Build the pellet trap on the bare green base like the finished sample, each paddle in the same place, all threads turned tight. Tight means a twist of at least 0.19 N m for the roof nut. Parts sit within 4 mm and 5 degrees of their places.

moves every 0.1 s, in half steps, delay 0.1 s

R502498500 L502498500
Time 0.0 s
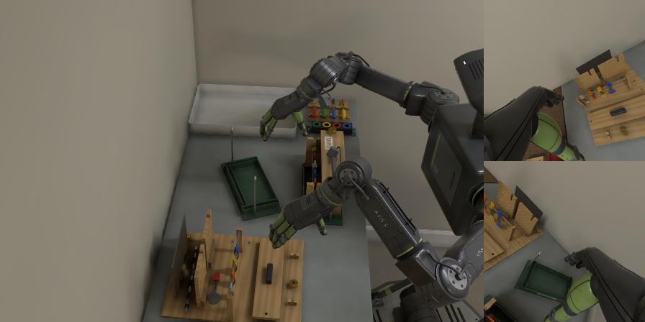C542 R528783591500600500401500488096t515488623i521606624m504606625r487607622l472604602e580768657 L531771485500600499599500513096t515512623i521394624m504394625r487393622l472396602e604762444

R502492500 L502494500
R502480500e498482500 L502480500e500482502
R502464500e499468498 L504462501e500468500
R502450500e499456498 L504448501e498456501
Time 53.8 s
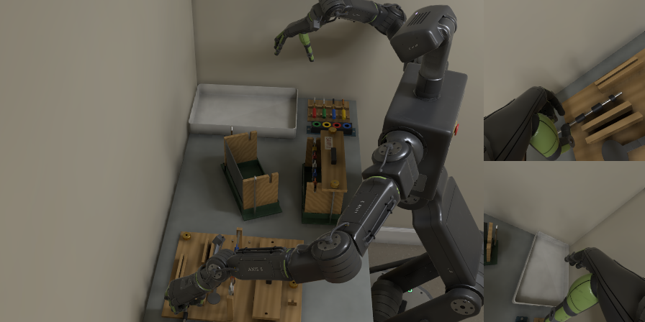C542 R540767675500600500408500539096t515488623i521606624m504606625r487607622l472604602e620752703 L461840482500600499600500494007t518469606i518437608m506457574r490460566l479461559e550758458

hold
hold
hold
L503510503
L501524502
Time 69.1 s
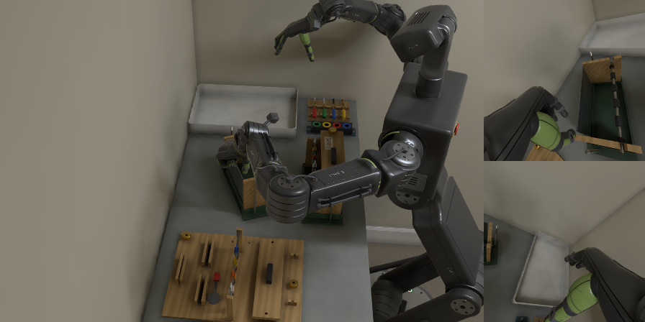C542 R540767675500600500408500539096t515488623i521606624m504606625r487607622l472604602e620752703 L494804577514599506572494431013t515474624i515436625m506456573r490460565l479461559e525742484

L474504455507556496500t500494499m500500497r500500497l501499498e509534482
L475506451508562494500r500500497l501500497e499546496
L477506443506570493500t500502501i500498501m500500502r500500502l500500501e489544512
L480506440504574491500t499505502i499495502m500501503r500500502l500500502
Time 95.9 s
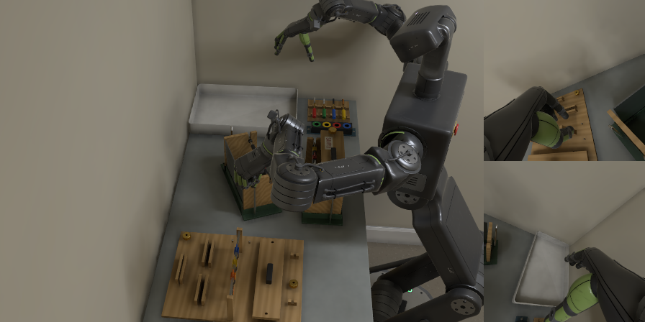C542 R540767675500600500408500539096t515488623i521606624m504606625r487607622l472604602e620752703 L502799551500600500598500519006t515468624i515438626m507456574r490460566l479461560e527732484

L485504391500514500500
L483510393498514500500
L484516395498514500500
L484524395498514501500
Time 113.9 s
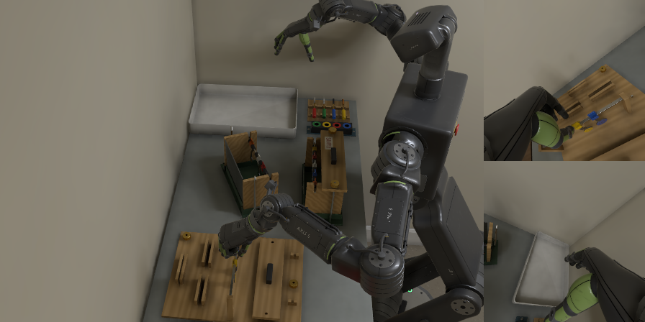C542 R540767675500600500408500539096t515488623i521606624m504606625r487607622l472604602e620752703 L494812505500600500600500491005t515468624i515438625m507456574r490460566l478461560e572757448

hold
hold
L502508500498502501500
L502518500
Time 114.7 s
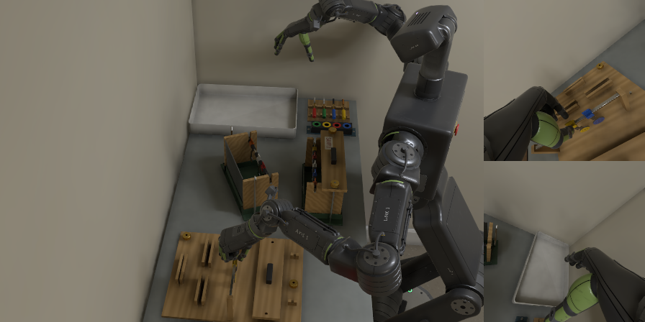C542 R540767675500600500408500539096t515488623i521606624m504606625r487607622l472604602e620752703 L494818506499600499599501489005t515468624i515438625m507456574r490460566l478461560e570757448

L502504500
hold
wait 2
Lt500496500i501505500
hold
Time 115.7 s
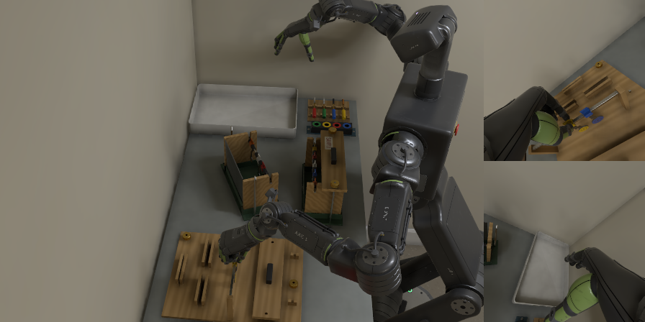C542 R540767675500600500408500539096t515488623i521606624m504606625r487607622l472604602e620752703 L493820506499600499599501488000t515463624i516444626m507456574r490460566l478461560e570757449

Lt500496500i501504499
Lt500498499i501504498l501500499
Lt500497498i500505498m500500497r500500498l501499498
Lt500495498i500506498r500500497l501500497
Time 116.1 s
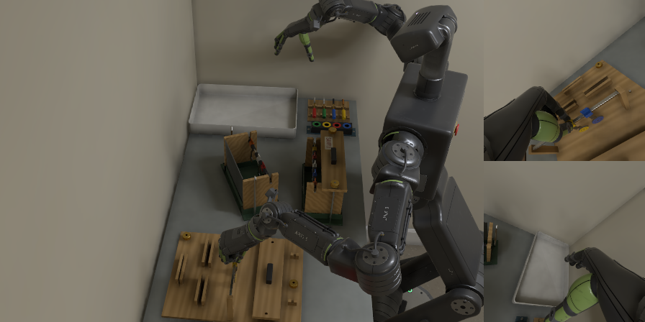C542 R540767675500600500408500539096t515488623i521606624m504606625r487607622l472604602e620752703 L493820506499600499599501488000t515461625i517447626m507456574r490460566l478461560e570757449

L504490501i501506499m500500497
L504476499m500500497r500500497l500500498
L513460499
L527448498
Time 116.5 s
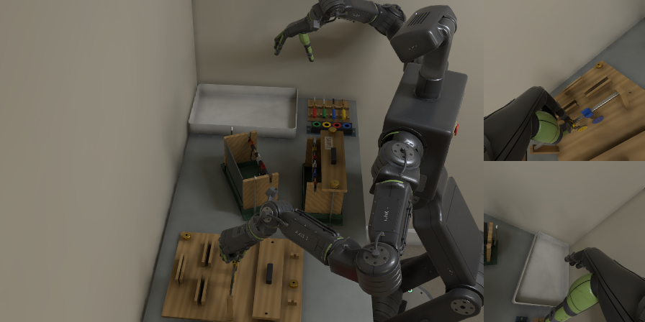C542 R539767675500600500408500539096t515488623i521606624m504606625r487607622l472604602e620752703 L494818506499600499599501489000t515461624i517447626m507456571r490460563l479461557e571757448

L532432497t501495499m500500499r500499499l500499499
L519412498
L507398504e494504501
L502394509498498500500e474502506
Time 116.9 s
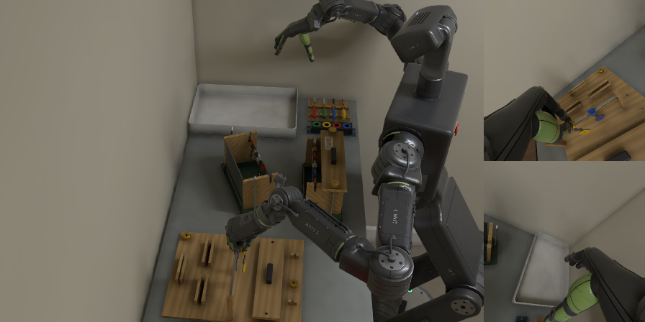C542 R540767675500600500408500539096t515488623i521606624m504606625r487607622l472604602e620752703 L498804505498600499599501489000t515461625i517448626m507456569r490459561l478460555e576758447

L508404527498496500500
L518422554500492498500
L526448578500490498500
L531472592500486500500
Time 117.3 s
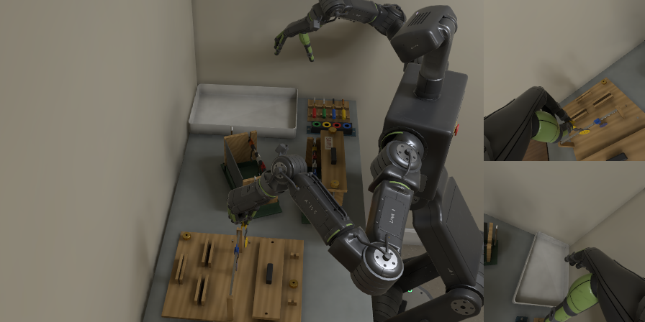C542 R540767675500600500408500539096t515488623i521606624m504606625r487607622l472604602e620752703 L500784511499600499600501492000t515461625i517448626m507456569r490459561l478460555e568756449

L534488599500486500500
L533494601500486498500
L533496601500486498500
L533496601502484500500e404446590
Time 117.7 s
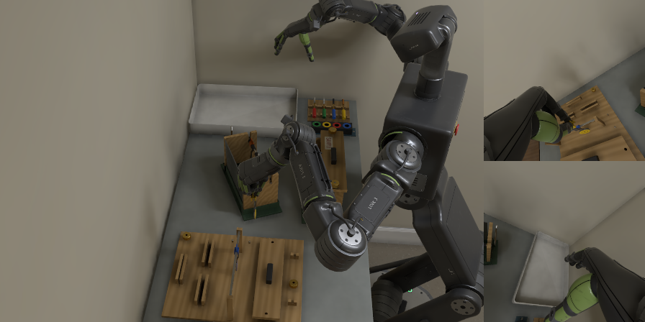C542 R540767675500600500408500539096t515488623i521606624m504606625r487607622l472604602e620752703 L506780532499600499600501502000t515461625i517448626m507456569r490459561l478460555e548747459

L533494601502484500500e411444604
L534494599500486500500e420446617
L533496601500486498500e435444624
L533494601502486499500e458428630
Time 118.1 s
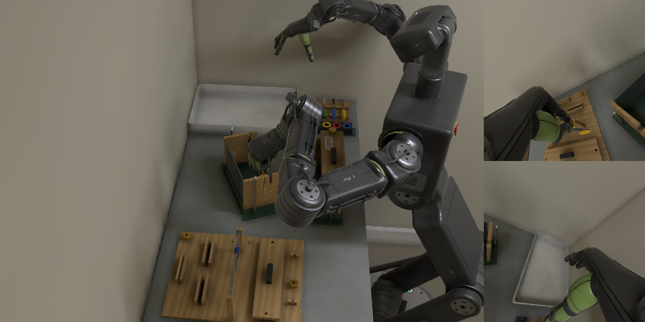C542 R540767675500600500408500539096t515488623i521606624m504606625r487607622l472604602e620752703 L512780553500600499599500513000t515461625i517448626m507456569r490459561l478460555e528735481

L534496599502486500500e481414631
L534498599502486500500t502494498r500499499e499412631
L532516590502486500500e504438627
L527544576500488500500e497484615
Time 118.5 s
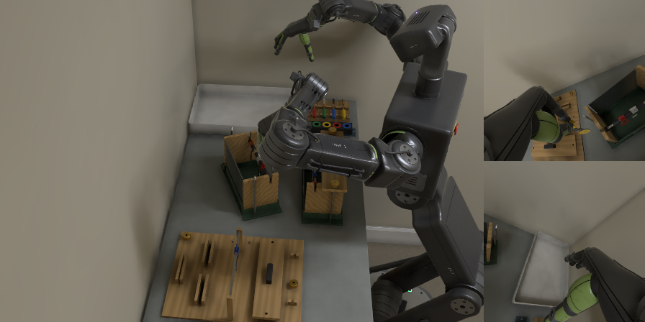C542 R540767675500600500408500539096t515488623i521606624m504606625r487607622l472604602e620752703 L519780575500600499597500523000t515461625i517448626m507456569r490459561l478460555e523718509

L518572554500492498500e486524591
L508590525e480546557
L501590504e479550534
L501582496502500500500e483548527
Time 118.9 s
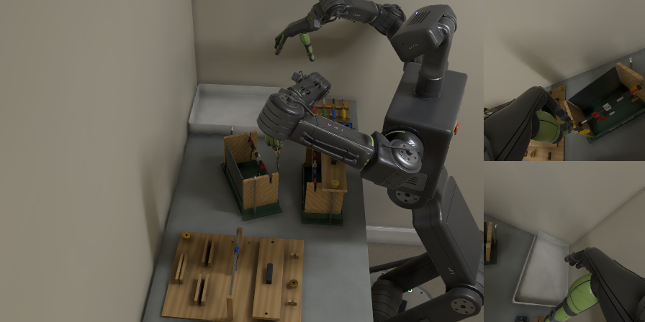C542 R540767676500600500408500539096t515488623i521606624m504606625r487607622l472604602e620752703 L523794588501600499595500530000t516461624i517448626m507456569r490458560l478460555e520720529

L503562497
L505538497
L502516499
L500504498
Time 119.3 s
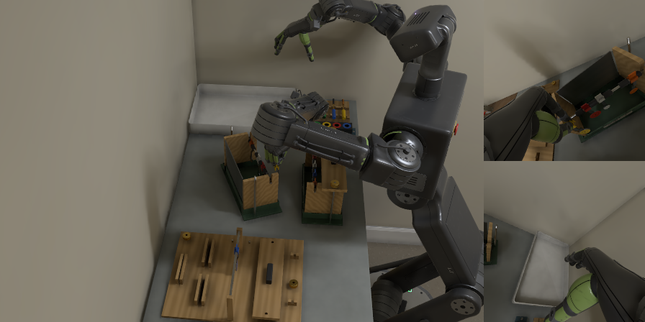C542 R540767675500600500408500539096t515488623i521606624m504606625r487607622l472604602e620752703 L523808588501600500595499530000t516461624i517448626m507456569r490458560l478460555e518728533

hold
hold
hold
hold
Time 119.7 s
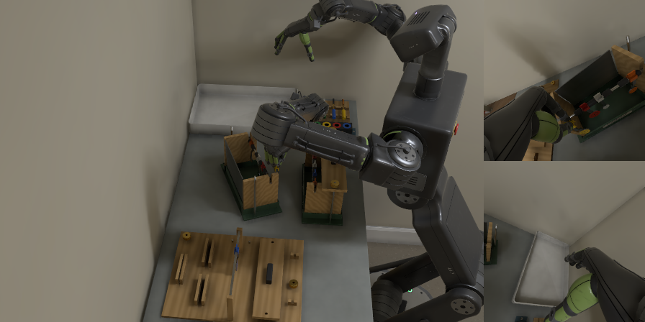C542 R540767675500600500408500539096t515488623i521606624m504606625r487607622l472604602e620752703 L523809588501600500595499530000t516461624i517448626m507456569r490458560l478460555e517728533

L501498496
L499498494
hold
hold
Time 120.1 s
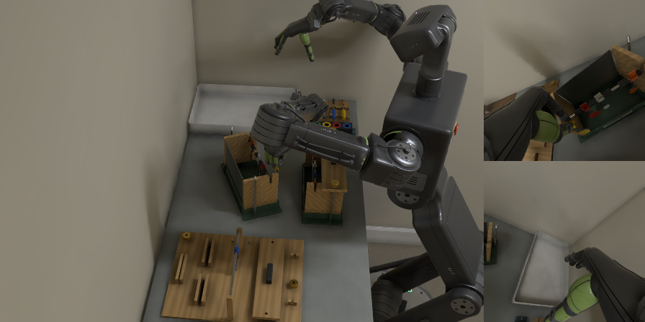C542 R540767675500600500408500539096t515488623i521606624m504606625r487607622l472604602e620752703 L523809587501600500595499530000t516461624i517448626m507456569r490458560l478460555e517728533

hold
L497498497499496504500
L491500496498490508500
L485502492498486510500
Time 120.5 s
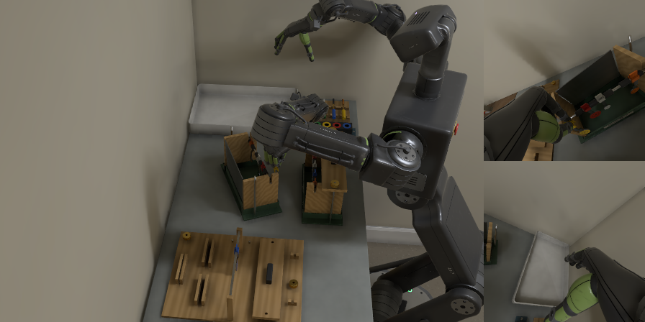C542 R540767675500600500408500539096t515488623i521606624m504606625r487607622l472604602e620752703 L522809587500600499595500531000t516461624i517448626m507456569r490458560l478460555e517728533

L482504491497484512500
L480504491498488510500
L483504494
L489502493
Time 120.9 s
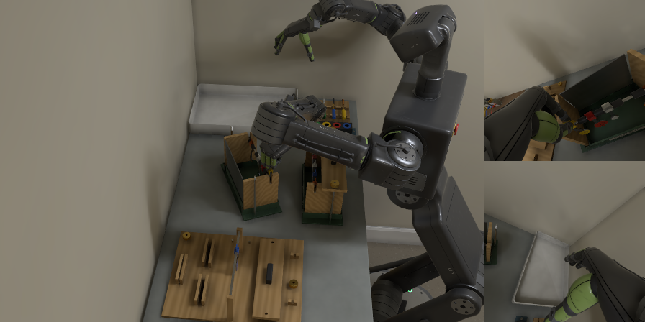C542 R540767676500600500408500539096t515488623i521606624m504606625r487607622l472604602e620752703 L518810586493600497591508540000t516461624i517448626m507456569r490458560l478460555e517729536

hold
hold
L502496499
L502498499500498500500
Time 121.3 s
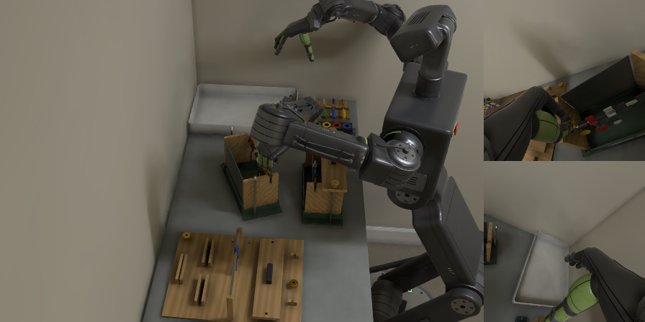C542 R540767675500600500408500539096t515488623i521606624m504606625r487607622l472604602e620752703 L516810585492600497591508540000t516461624i517448626m507456569r490458560l478460555e517730536

L502504499
L504512501498500501500
L502514499
L502514499
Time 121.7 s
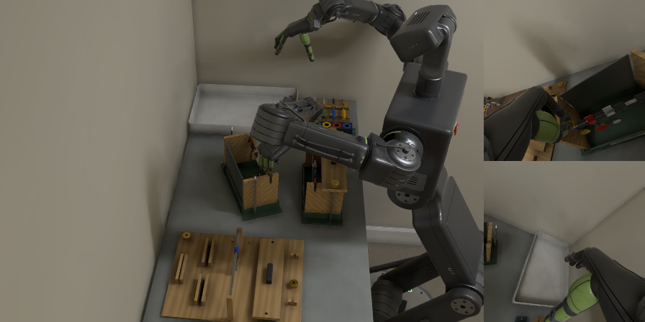C542 R540767675500600500408500539096t515488623i521606624m504606625r487607622l472604602e620752703 L517812586492600496591509541000t516461624i517448626m507456569r490458560l478460555e517731537

L500510498
L500508498
L501504496
hold
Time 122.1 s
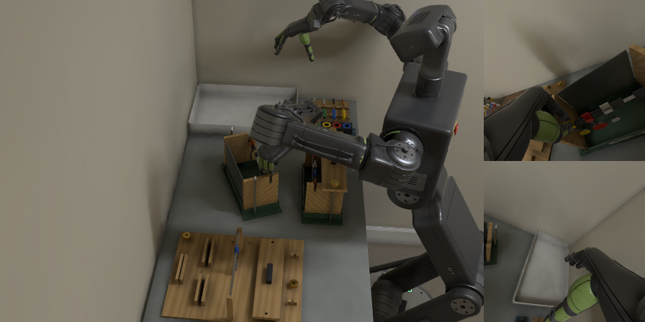C542 R540767675500600500408500539096t515488623i521606624m504606625r487607622l472604602e620752703 L517814586492600495591509541000t516461624i517448626m507456569r490458560l478460555e517733538

hold
Lt501497499i500502499
Lt500501500i500499500
Lt500502500i500498500
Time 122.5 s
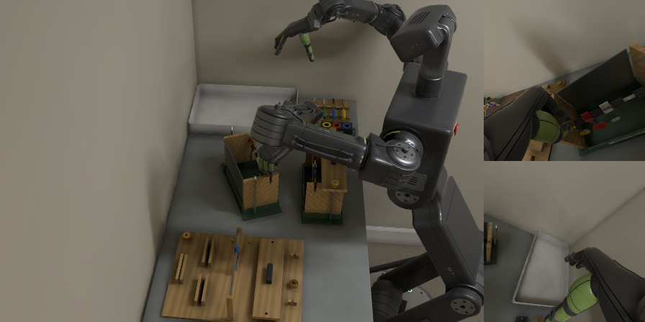C542 R540767675500600500408500539096t515488623i521606624m504606625r487607622l472604602e620752703 L517815586492600495591509541000t515461624i517448626m507456569r490458560l478460555e517733538

Lt500503500i499495501
Lt500507500i498488500m500500501r500500501l500500501
Lt500507499i498485499m500500503r500501503l500500502
Lt500503500i499491499m500500504r500502503
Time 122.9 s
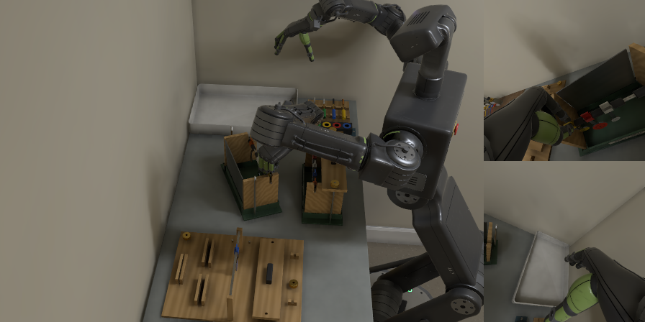C542 R540767675500600500408500539096t515488623i521606624m504606625r487607622l472604602e620752703 L517815586492600495591509541000t515466625i516446626m507456569r490458561l478460555e517733538

Lt500499500i500497500m500501503r500501503l500500502
L500490498i500502500m499500502r500500502
L501474496i500502500m499500502r500500502l500500501e505480495
L497454485r500500502l501500501e506468477
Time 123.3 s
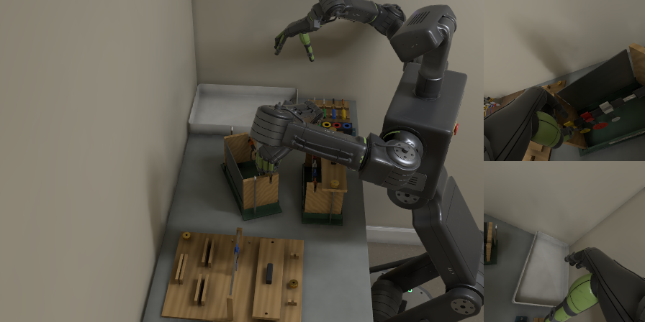C542 R540767675500600500408500539096t515488623i521606624m504606625r487607622l472604602e620752703 L517814586492600495591509541006t515468625i516437626m507457573r490460564l478460558e517732538

L493436469500506498500m500500501e507456446
L484434447502512499500e509456414
L477446424502516499500l500501501e511466385
L473466409501518496500
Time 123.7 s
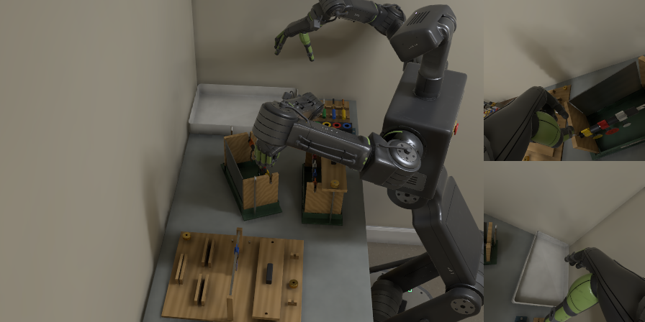C542 R540767676500600500408500539096t515488623i521606624m504606625r487607622l472604602e620752703 L515802580492600496593509537005t515468625i516438625m506457574r490460566l479460559e519724527

L470486404501520496500
L470498402501520496500
L470500402501520496500
L470500404499520498500e558560354
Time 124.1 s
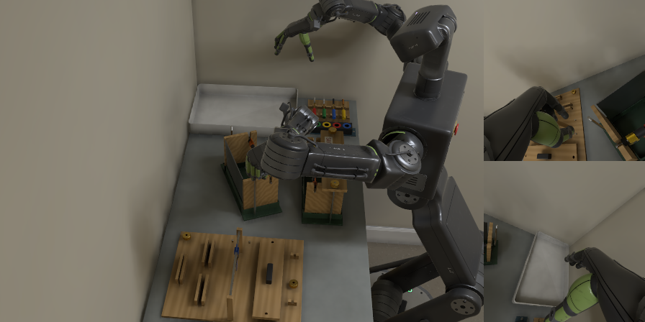C542 R540767675500600500408500539096t515488623i521606624m504606625r487607622l472604602e620752703 L509798560495600499597505523005t515468625i516438625m506457574r490460566l478461559e524725496

L470502404499520498500e573576361
L470502402499520496500e589586371
L468500402499522498500e598582394
L470512404499520498500
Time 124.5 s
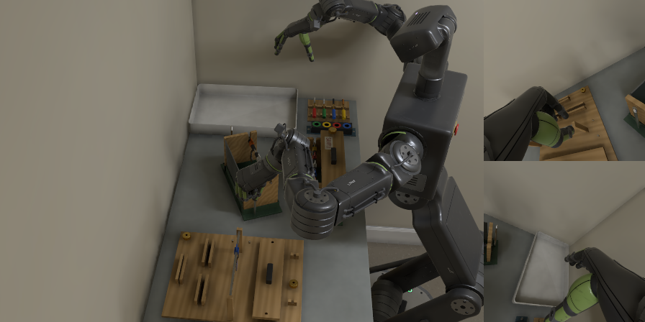C542 R540767675500600500408500539096t515488623i521606624m504606625r487607622l472604602e620752703 L502799540497600499600503508005t515468625i516438625m506457574r490460566l478461559e540740467

L474530413500518498500
L478546429500516498500
L484552447499512498500
L490544465498508500500
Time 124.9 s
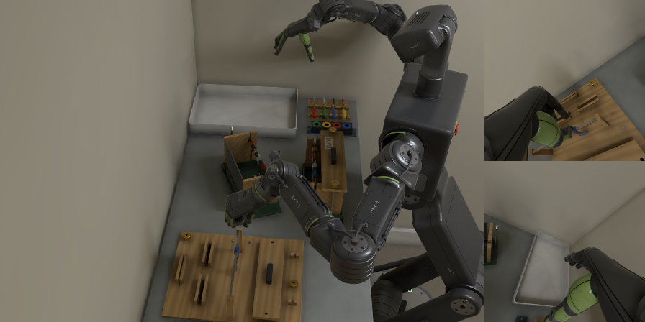C542 R540767675500600500408500539096t515488623i521606624m504606625r487607622l472604602e620752703 L496805521499600500600501494005t515468625i516438625m506457574r490460566l478461559e559754453

L496528481
L500512492
L502502499500500500500
hold
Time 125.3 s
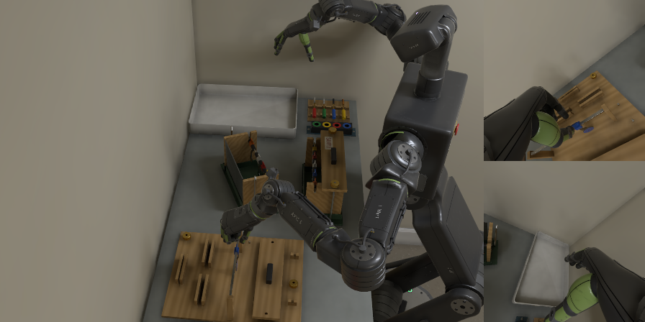C542 R539767675500600500408500539096t515488623i521606624m504606625r487607622l472604602e620752703 L495812516500600499600500491005t515468625i516438625m506457574r490460566l478461559e563756451

L502498500
hold
L502504500
L502512500500502500500
L501522502
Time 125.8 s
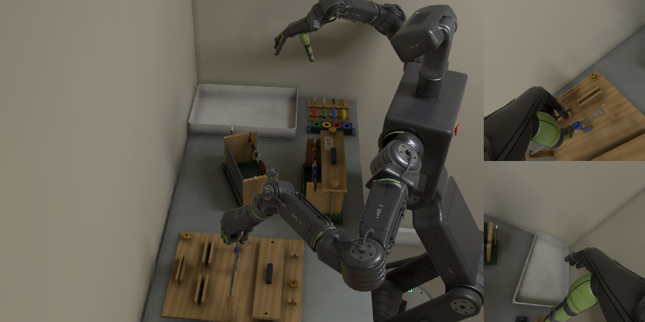C542 R540767675500600500408500539096t515488623i521606624m504606625r487607622l472604602e620752703 L495813516500600499600500491005t515468625i516438625m506457574r490460566l478461559e563756451

L501526502
L501524502
L502516500
L502508500
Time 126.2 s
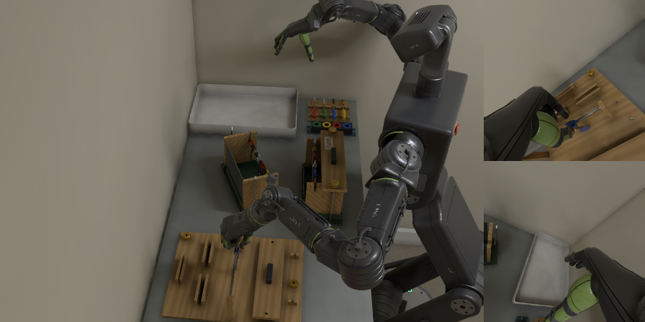C542 R540767675500600500408500539096t515488623i521606624m504606625r487607622l472604602e620752703 L494818516500600499599500490005t515468625i516438625m506457574r490460566l478461559e562756452

hold
hold
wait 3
L503496503
hold
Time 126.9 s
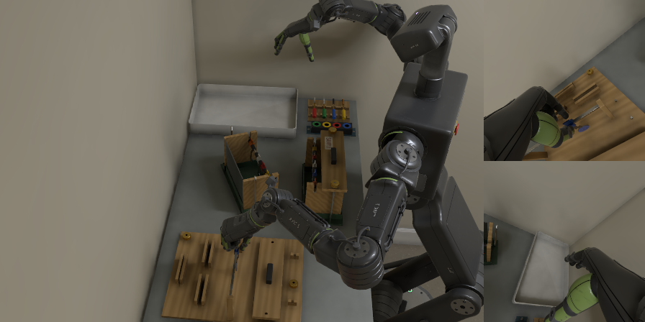C542 R540767675500600500408500539096t515488623i521606624m504606625r487607622l472604602e620752703 L494819517500600499599500490005t515468625i516438625m506457574r490460566l478461559e561755452

hold
L502498500
hold
Lt500494500i500505500
hold
Lt500494500i501505500
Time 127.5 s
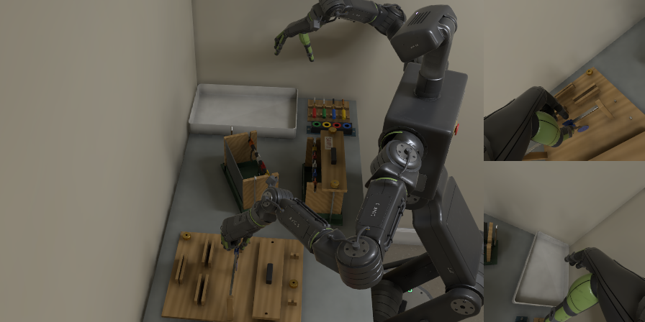C542 R540767675500600500408500539096t515488623i521606624m504606625r487607622l472604602e620752703 L495819517500600499599500490002t515465625i516440626m506457574r490460566l478461559e561755452

Lt500495500i501505500
Lt500495500i501505500
Lt500495500i501505500
Lt500496498i500503498r500500499
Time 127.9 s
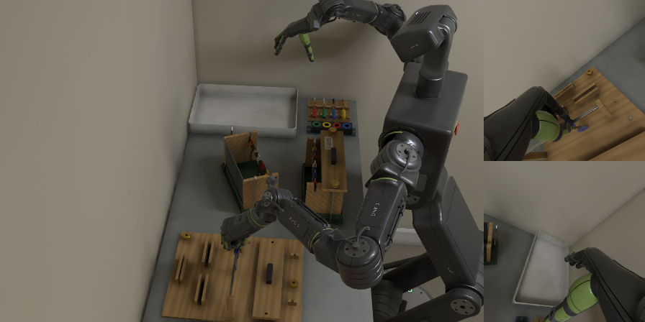C542 R540767675500600500408500539096t515488623i521606624m504606625r487607622l472604602e620752703 L495819517500600499599500490000t515460625i517445626m506457574r490460566l478461559e561755452

Lt500495498i500504498m500500497r500500497l501500498
L502496500
L504484501m500500497r500500497l501500497
L508468500m500500497r500499498
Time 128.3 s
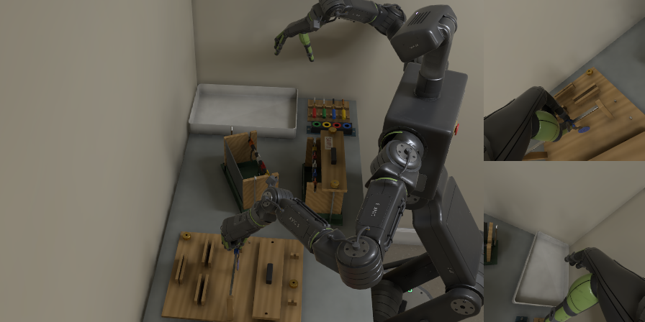C542 R540767675500600500408500539096t515488623i521606624m504606625r487607622l472604602e620752703 L495819517500600499599500490000t515459624i516445626m506456572r490460564l479461558e561755452

L521452497
L530438497m500500498r500499498l500499499
L523416497
L510400500
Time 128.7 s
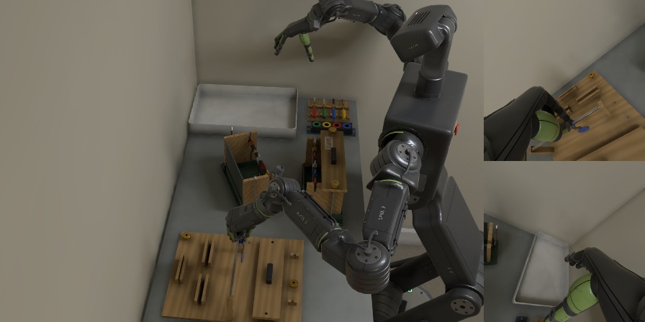C542 R540767675500600500408500539096t515488623i521606624m504606625r487607622l472604602e620752703 L499808516500600499599500490000t515459624i516445626m506456569r490459561l479460556e565757450

L506392508500500500500
L510396519
L520416546500496500500
L527440575500490500500
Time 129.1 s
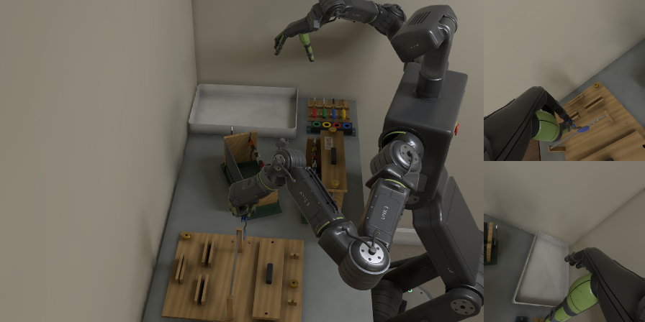C542 R540767675500600500408500539096t515488623i521606624m504606625r487607622l472604602e620752703 L500786519499600499600501491000t515459624i516445626m506456569r490459561l479460555e563755451

L535468593500488500500
L538486600500488500500
L539494602500488498500
L539496602500488498500e414426599
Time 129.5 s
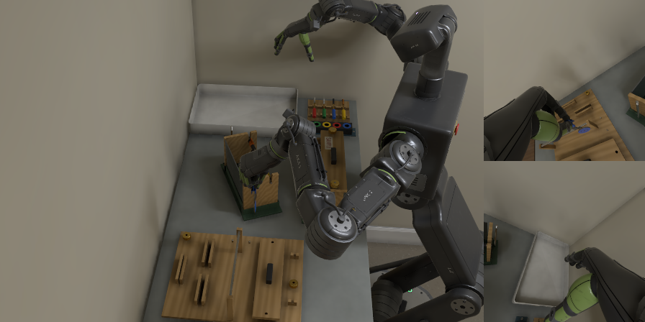C542 R540767675500600500408500539096t515488623i521606624m504606625r487607622l472604602e620752703 L507780539499600499600501499000t515459624i516445626m506456569r490459561l479460555e546743461

L537496602500488500500e422430611
L535494601500488500500e433436624
L528496604502488500500e442450628
L520496606502486500500e455456633
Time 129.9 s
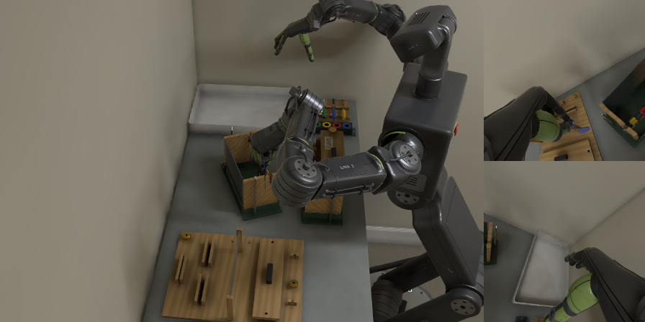C542 R540767675500600500408500539096t515488623i521606624m504606625r487607622l472604602e620752703 L514780561500600499600500508000t515459624i516445626m506456569r490459561l479460555e529728485

L511496608502486499500
L503494608500488498500
L499494605500490500500e489482621
L499496605502488500500e508470619
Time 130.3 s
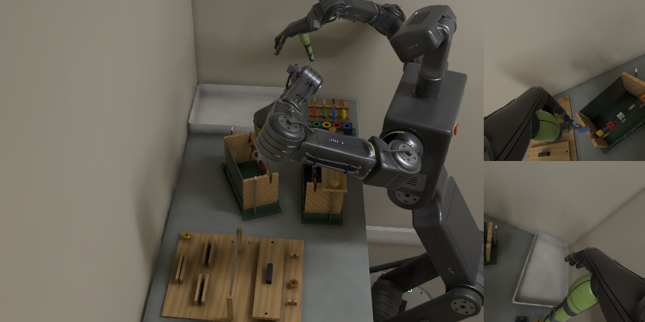C542 R540767675500600500408500539096t515488623i521606624m504606625r487607622l472604602e620752703 L515779585501600499598500518000t515459624i516445626m506456569r490459561l479460555e521721513

L497498604502488500500e515476615
L496502602502488500500e517496609
L496526592502490500500
L499554574502492500500
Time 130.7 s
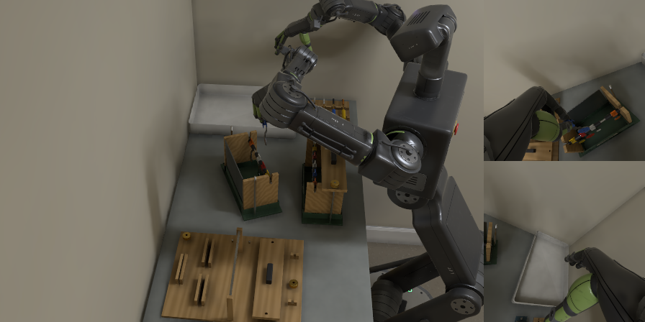C542 R540767676500600500408500539096t515488623i521606624m504606625r487607622l472604602e620752703 L514780608501600499596500527000t515459624i516445626m506456569r490459561l479460555e523717538

L498580543
L498596516502498500500
L500592500
L503576497
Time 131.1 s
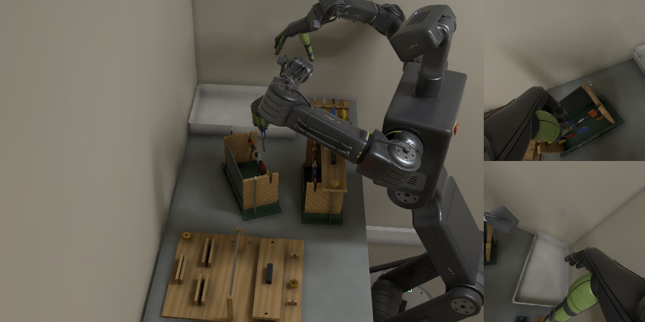C542 R540767676500600500408500539096t515488623i521606624m504606625r487607622l472604602e620752703 L513798616501600499595499530000t515459624i516445626m506456569r490459561l479460555e522727552

L503552497
L501528496
L501510496
hold
